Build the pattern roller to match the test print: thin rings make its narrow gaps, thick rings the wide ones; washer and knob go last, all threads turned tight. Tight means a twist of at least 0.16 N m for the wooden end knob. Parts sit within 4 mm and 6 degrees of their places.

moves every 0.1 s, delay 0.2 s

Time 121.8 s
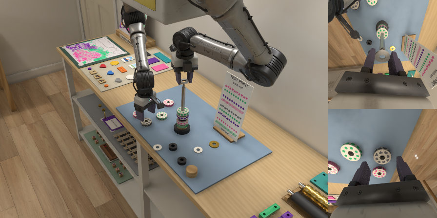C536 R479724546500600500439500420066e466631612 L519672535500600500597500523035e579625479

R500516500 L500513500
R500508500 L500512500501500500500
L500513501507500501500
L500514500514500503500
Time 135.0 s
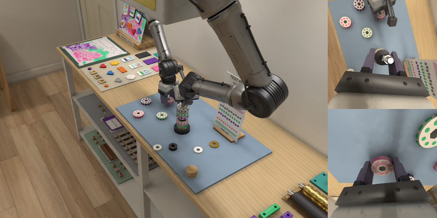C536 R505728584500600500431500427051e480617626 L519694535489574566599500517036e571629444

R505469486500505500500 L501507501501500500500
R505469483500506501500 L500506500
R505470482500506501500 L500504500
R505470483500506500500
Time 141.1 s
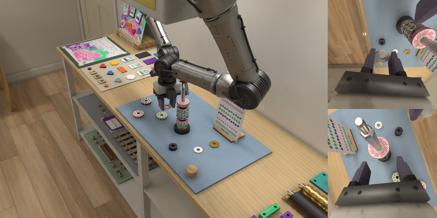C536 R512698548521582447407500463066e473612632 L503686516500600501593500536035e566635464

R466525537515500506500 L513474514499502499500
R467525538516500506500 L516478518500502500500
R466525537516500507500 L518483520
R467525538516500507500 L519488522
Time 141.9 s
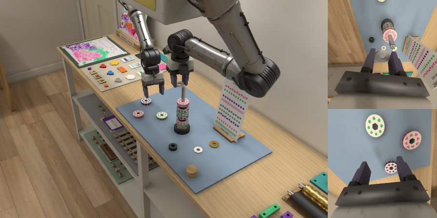C536 R486716578506599486407500462066e459611635 L515672530500600500594500534035e573630472

R484510517507500503500 L507501508
R492505509 L503500504
L501500501
hold
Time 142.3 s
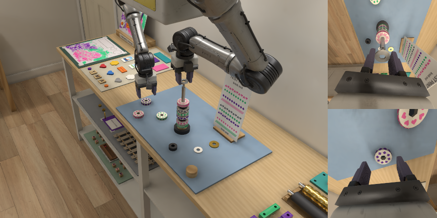C536 R477722588500600500407500463066e456612634 L519672534500600500594500533035e575629475

hold
R501509499 L500506500500502500500
R501519499 L499512500500504500500
R500524498 L500514500
R500522500500500500482 L500513500500501500500
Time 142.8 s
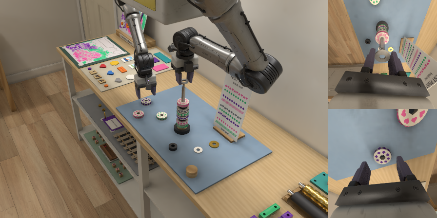C536 R477725588500600500407500463066e457615632 L519673535500600500595500531035e575629474

R500516500 L500513500
R500508500 L499512500501500500500
R500503500 L500513500507500502500e497502486
L500514500513500504500
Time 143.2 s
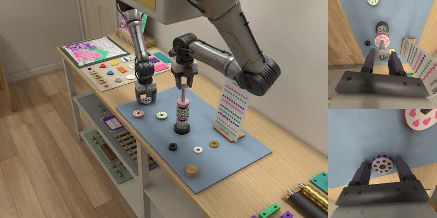C536 R477733587500600500407500463066e459618629 L519678535500600500596500530035e574630473

L500514499515501505500
L500513501516500505500
L500513501516500505500
L500512500516500505500
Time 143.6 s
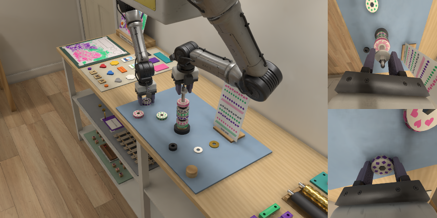C536 R477733587500600500407500463051e459619628 L519685535495598517596500529035e574630463

L500508500516500505500
R500499500 L500505500516500505500
R500491499 L501506500517500505500
R502480498 L500509500515500504510
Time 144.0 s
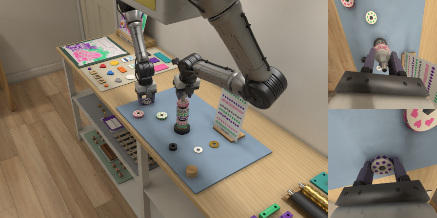C536 R477733587500600500407500463051e459619628 L519689535487591540596500529035e573629452

R507469492500498500500 L500507500509500503500
R513461485500497500500e496487512 L500504500504500501500
R518458478500496500500
R521458474500495500500
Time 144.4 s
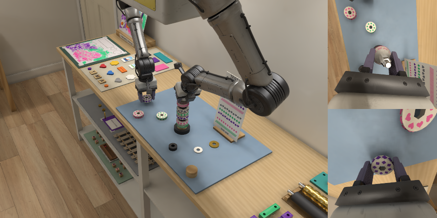C536 R478726586500600500408500462051e458615632 L519692535483582554596500530039e572629446

R523458472500495500500
R523458471500495500500 L501499497499500500500
R522458471500495500500 L503498490496500499500
R523458471500495500500 L505498482493500498505
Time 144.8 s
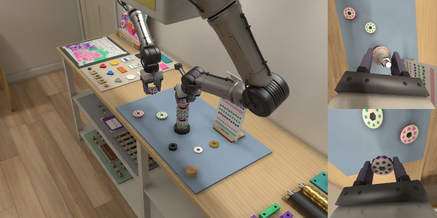C536 R488706574500600500411500455051e461612635 L519692535483582555596500530045e572629445

R524458472500494500500 L506500473489500497500
R523459472500494500500 L504506467485500495500
R523459471500495500500 L496520467483500494500
R523461470500495500500 L487533469483500495500
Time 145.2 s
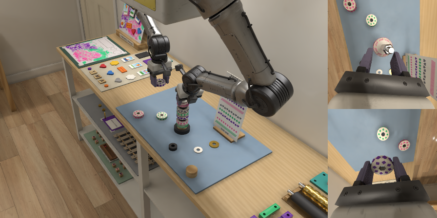C536 R497688563500600500415500448051e469613633 L521692526486588545596500530050e574627442

R525466467500495501500 L482542472483500495500
R528473464500495500500 L480545474483500495500
R530482463500496500500 L481543476484500495500
R528490464500497500500 L482539477485500495500
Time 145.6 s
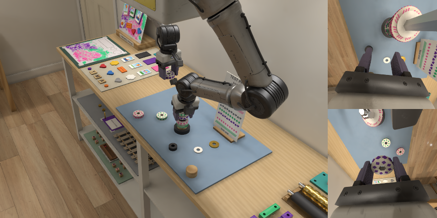C536 R507673549500600500418500442051e484617625 L516706513493597521596500530050e567632446

R523496471500497500500 L487530482488500496500
R516499480e513509480 L491520489492500498500
R508501491 L495510495
R502501497
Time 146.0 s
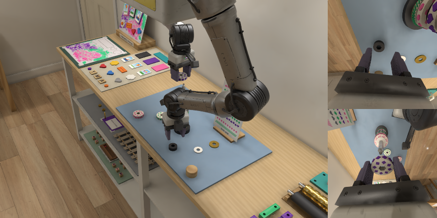C536 R517669537500600500421500438051e494620615 L510720505499600503596500530050e560637450

hold
hold
L500500500
R500501500 L500502500
R500510500 L500510500
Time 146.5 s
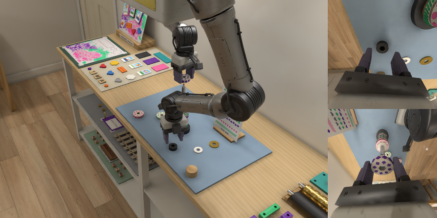C536 R519669535500600500422500438051e495622612 L509722504500600500596500530050e558638451

R500519500500501500500 L500518500
R500520501 L499523500
R500515500 L499522501500500500482
R500512500 L500516500
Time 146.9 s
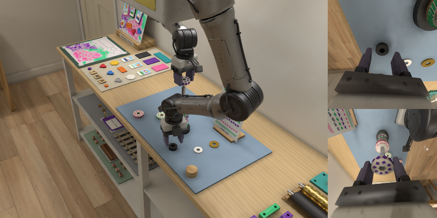C536 R519673535500600500421500438051e494623612 L509726504500600500596500530050e557638452

R500512500499500499500 L500509500
R500513500494500495500
R500514499488500491500
R500514500486500489500
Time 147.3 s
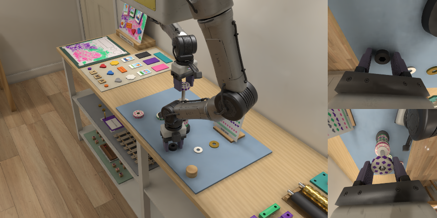C536 R519679535501600500421500439051e492624611 L509733504500600500596500530050e554640455

R501514499485500489500
R501515499485500489500
R501514500485500488500
R500511499485500488500
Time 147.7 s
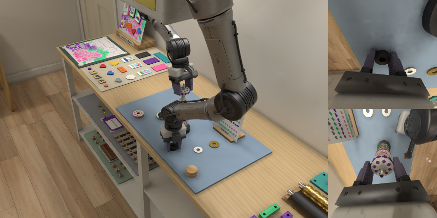C536 R520685534514597481421500439051e482624617 L508734504500600500596500530035e553640455

R500507499485500488500 L500499500
R501509499485500488500 L500493500
R501510500486500489510 L500485500
R500509500491500493500 L501475501
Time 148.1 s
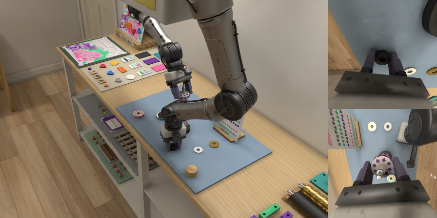C536 R520689534530587461421500439051e471624621 L509733504500600500596500530035e554640455

R500505500 L502467503
L503460506500499500500
L504457509500498499500
R500500501 L504457511500498499500e512494499
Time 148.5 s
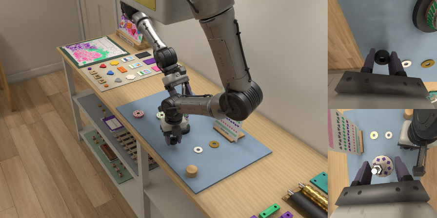C536 R520693534539578450421500439061e464624622 L509722505500600500595500530035e559637452

R498499503 L503457511499498500500e511494500
R493498508503500503500 L503456510499498500500
R488498515506500505505 L504456511500498500500
R482501523510500508500 L504456511500498500500
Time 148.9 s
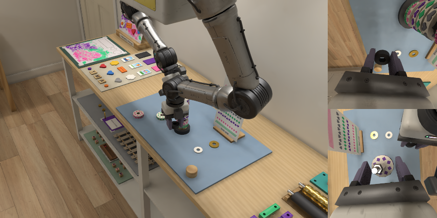C536 R520693534539578450421500439061e464624622 L510706509500600500595500532035e563635451

R477508527513500510500 L504457511500497500500
R476520526515500512500 L505458514
R478532522516500512500 L507460518500498500500
R479540519516500512500 L510466525500498500500
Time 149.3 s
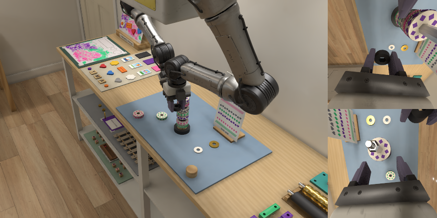C536 R512693543530587461421500439066e463620627 L512687513500600500594500535035e568633454

R479542518516500512500 L511474532500498500500
R480541517515500512500 L512485534
R483538516514500511500 L511493532500499500500
R486530512511500509500 L509498525500499500500
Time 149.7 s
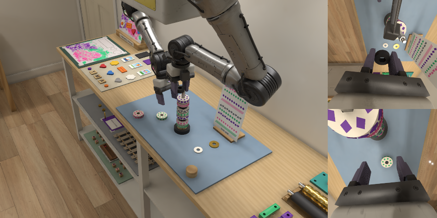C536 R502711553512598485421500439066e467624622 L516672525500600500592500538035e572631467

R490520508508500506500 L506500517
R495510504504500503500 L503501509
R499503501 L501501503
hold
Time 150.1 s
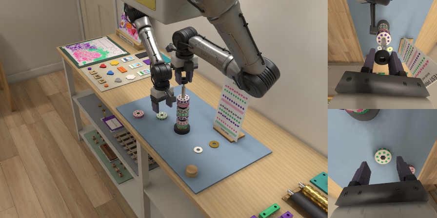C536 R497722557500600500421500439066e469627617 L519671534500600500592500539035e573630473

hold
R500509500 L500507500500501500500
R501519500 L499513500500502500500
R500524499 L499515500
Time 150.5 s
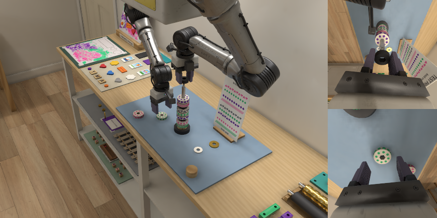C536 R497724558500600500421500439066e469628616 L520672535500600500592500539035e573630473

R500522499500500500482 L500513500
R500515500 L501512500
R500508500 L500513500
R500503500 L500520501
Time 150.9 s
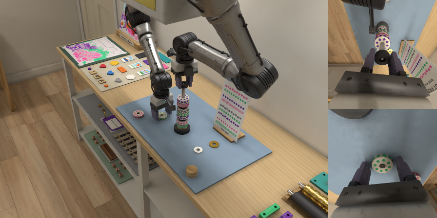C536 R497732557500600500421500439066e470630612 L519677535500600500593500537035e572631472

L500526500500500500510
L500521500
L500511500
hold
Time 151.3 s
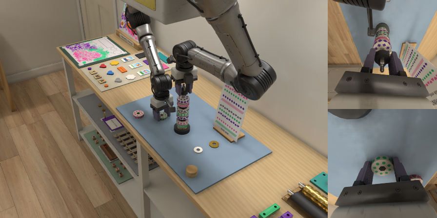C536 R497733557500600500421500439051e470631611 L519686535500600500593500537035e570632471

hold
L500500499
R500498500 L501500497
R500490500 L504499490e502500488
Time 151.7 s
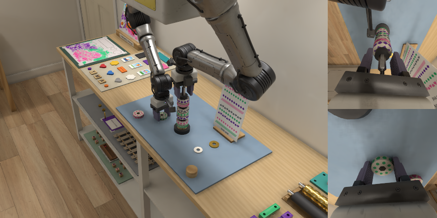C536 R497733557500600500421500439051e470631611 L519688535500600500593500537045e570632471

R501478499 L507498482
R503464497e496490517 L512498469
R506453495e497487519 L516499460500500500505
R507447492500501500500 L519505455500499500500
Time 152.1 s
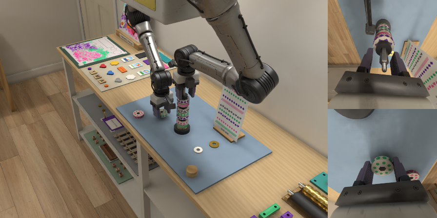C536 R497727557500600500421500439051e470630613 L521687529500600500593500537045e571632466

R509444491 L519514455
R509444491500501500500 L517527461500498500500
R509444491 L514537467500497500500
R509444491500501501500 L512544475500497500500
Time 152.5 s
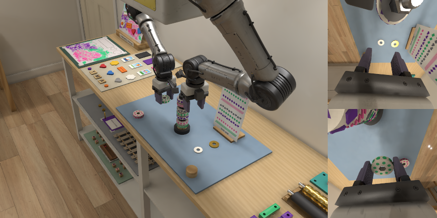C536 R500704554501600500420500439051e470624621 L529691511500600500592500538050e577626449

R510445490500501501500 L510546481500497500500
R515448485500501500500 L507547488500497500500
R520453479500501500500 L504544494500497500500
R528467472 L502534498
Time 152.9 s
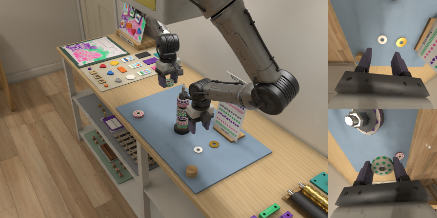C536 R504681550500600500420500440051e475619625 L534710501500600500590500543050e576625442

R532481468500501500500 L500523500500499499500
R527492472 L500511500
R519498480e517507480 L500503501500499500500
R509501490
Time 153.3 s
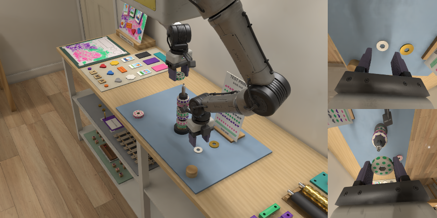C536 R516669538501600500419500442051e490620618 L535723500500600500589500545050e573629445

hold
hold
hold
R501510500 L500509500
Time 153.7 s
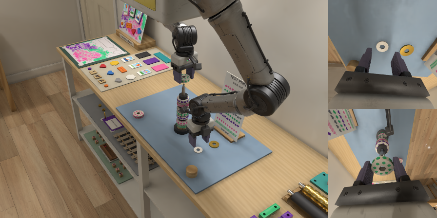C536 R519669535500600500419500442051e494622612 L535723500500600500589500546050e572629446

R502519500 L500519500
R501520500 L499524500
R500515500 L500523500500500500482
R500512500 L500516500
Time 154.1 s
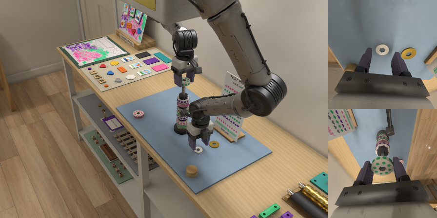C536 R520675535500600500419500441051e493623612 L535729500500600500589500546050e570631448

R499513500 L500508500
R500518499 L500503500
R500522500500500500510
R500517501
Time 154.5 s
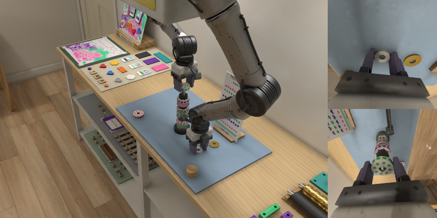C536 R519680534500600500419500442051e492624611 L535734500500600500589500546036e568632450

R500509500
R500504500
hold
R499500501
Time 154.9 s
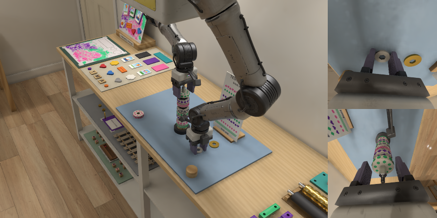C536 R520686534500600500419500442061e491625610 L535734501500600500589500546035e568632450

R498499503 L500499500
R493498509 L500490500e501498493
R488498516 L499478501500501500500
R481498526 L497464505500503500500
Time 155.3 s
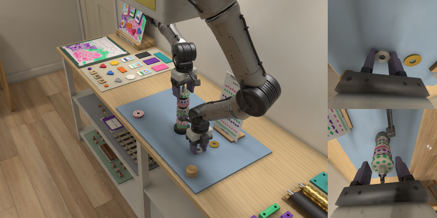C536 R518686536500600500419500442061e490625611 L535732501500600500589500546035e568632449

R475499535500500500505 L496454511500505500500
R468506536500499500500 L494448515500507500500
R463516530500498500500 L493446516500508500500
R462526520500497500500 L493445516500508500500
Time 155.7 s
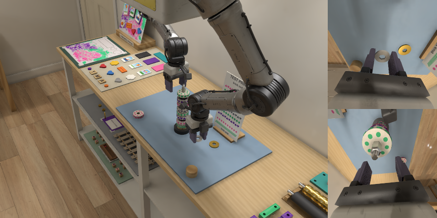C536 R508686549501600500419500441065e479620623 L533714504500600500592500540035e573628445

R462533513500497500500 L493445517500508500500
R463537509500496500500 L493446517500508500500
R463537508500496500500 L492447519500508500500
R463537509500496501500 L489450524499508500500
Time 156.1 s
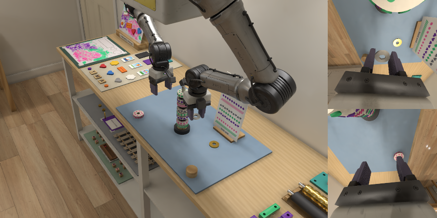C536 R492699556501600500422500437066e465621626 L530691511500600501596500529035e576626446

R463537509500496501500 L486456531499509500500e492512530
R464535508500496500500 L483469539500507500500
R467531507500497500500 L481482542500505500500
R475524506500498500500 L484493536500504500500
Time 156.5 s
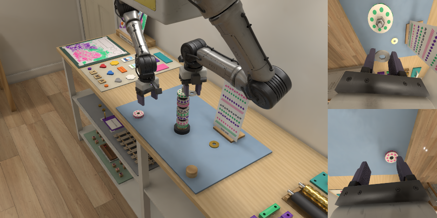C536 R479713559500600500425500433066e457623624 L526674521500600500598500518035e575628454

R484516504500498500500 L489498525
R492508501 L494500512500501500500
hold
hold
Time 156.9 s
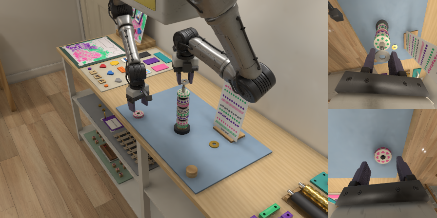C536 R469722561500600500428500431066e450625622 L520672534500600500599500514035e569633469

hold
R501510499 L500506500
R501519499 L500512500
R501524498 L500515499
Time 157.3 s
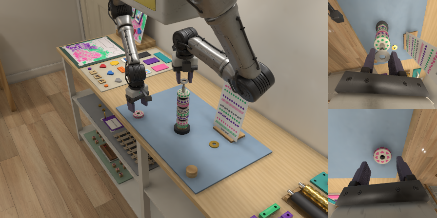C536 R469723561500600500428500431066e450625622 L519672535500600500599500514035e569633470

R500522499500500500483 L500513500
R500516500 L500512501
R500508500 L500512500
L500511500
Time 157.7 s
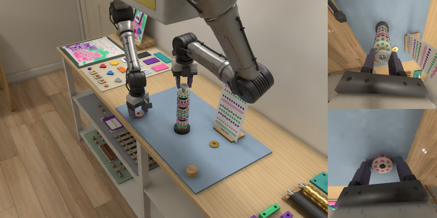C536 R469732560500600500428500431066e452628617 L519677535500600500599500514035e568634469

L500509500500500500510
R500500500 L500508500
L500506500
L500503500
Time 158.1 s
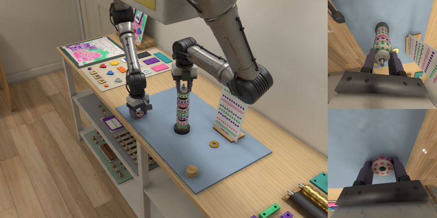C536 R469733560500600500428500431051e452629616 L519682535500600500599500514035e567634469

L500501500
L500500499
R500498500 L500500497
R501490500 L501499488
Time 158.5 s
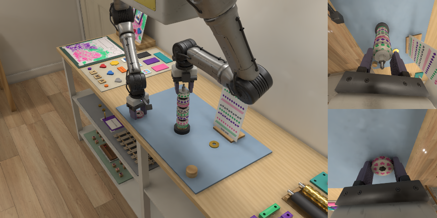C536 R469733561500600500428500431051e452629616 L519683535500600500599500514045e567634468

R503479499 L503498477
R509466495500502500500 L506499463
R516457491500504500500e503489514 L510502454500499500511
R524453488500506500500 L519515458500498500500
